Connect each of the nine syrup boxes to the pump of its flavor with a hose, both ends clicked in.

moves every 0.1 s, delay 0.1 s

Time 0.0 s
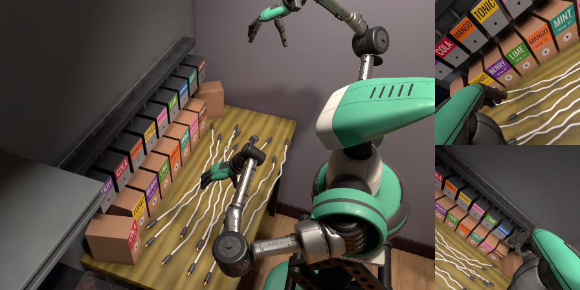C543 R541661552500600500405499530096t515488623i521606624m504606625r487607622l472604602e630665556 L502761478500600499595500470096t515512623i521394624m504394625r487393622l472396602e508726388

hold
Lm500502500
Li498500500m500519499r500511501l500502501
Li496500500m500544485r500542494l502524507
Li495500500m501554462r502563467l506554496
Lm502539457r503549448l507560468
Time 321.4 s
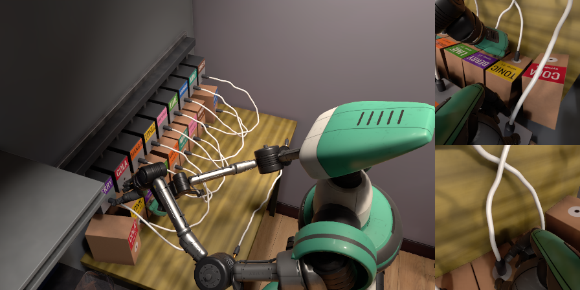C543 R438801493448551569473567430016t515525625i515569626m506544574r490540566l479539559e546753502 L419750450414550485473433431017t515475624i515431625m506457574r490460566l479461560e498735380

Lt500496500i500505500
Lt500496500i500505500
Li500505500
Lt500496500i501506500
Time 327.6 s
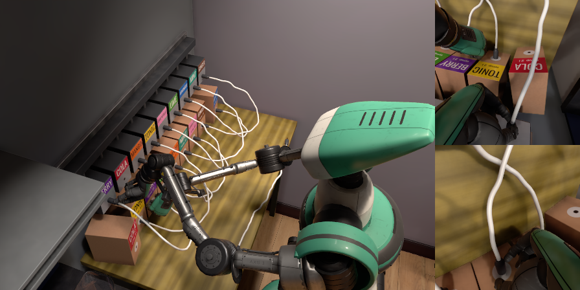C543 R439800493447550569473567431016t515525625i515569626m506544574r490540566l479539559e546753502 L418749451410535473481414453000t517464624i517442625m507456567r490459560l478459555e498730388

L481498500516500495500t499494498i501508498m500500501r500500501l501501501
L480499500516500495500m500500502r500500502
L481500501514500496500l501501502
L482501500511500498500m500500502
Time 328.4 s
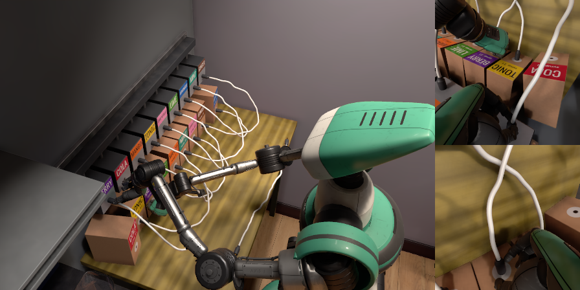C543 R438801493448550569473567431016t515525625i515569626m506544574r490540566l479539559e546753502 L418749450415550485472433432001t517464623i518440626m507456572r490459563l479461557e497734382

L502500500t498510501i497491500m500500502r500500502
L505494503l500500501
L505492504t500502500i499499500
L503496503
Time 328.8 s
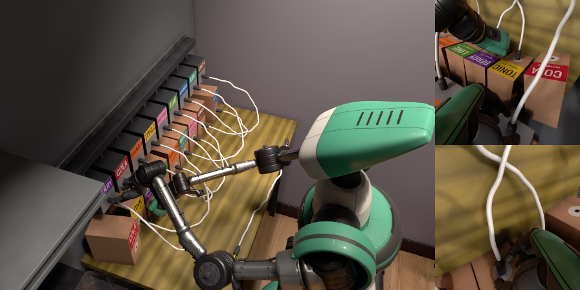C543 R438801493448550569473567431016t515525625i515569626m506544574r490540566l479539559e546753502 L419748451414550485473433431017t515475625i515431626m506456574r490460566l479461559e497735381

Lt500499500
hold
hold
R501498499504500499500 L502496501
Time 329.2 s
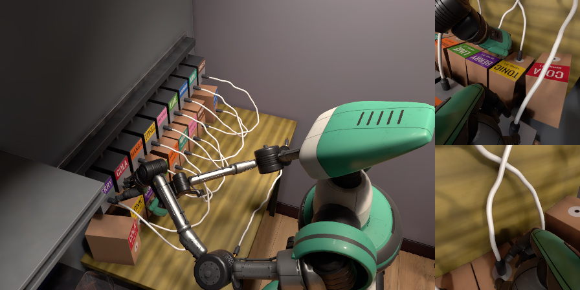C543 R438801493448551569473567431016t515525625i515569626m506544574r490540566l479539559e546753502 L419748451414550485473433431016t515475625i515432626m506456574r490460566l478461559e497734382

R503496497509500497500 L505493501
R504494495513500496500 L508489501501499500500
R506493492514500495500 L510488499502499499500
R509492489515500494500 L512486496503498499500
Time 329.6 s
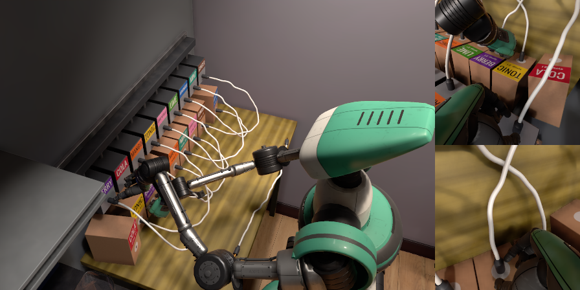C543 R439799492449543575476576440016t515525625i515569626m506544574r490540566l479539559e544752500 L421745452415550485473434430016t515475625i515432626m506456574r490460566l478461559e497734381

R513490484514500494500 L515485493503498499500
R517487478512501496500 L519484488505497498500
R520484474509501497500 L521484483507496497500
R521484475506501498500 L520486481508496497500
